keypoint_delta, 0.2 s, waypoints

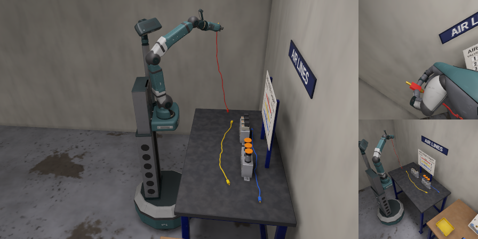R 249 508 2006, 35 35 87, 88 18 -43, 2, tips 17 33 107, 19 56 109, 7 45 63. Base. Camera 1190, -3 53 85, 100 5 0

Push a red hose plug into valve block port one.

R501500500503500498495498502t502518488i506474479m500500500 B499500500
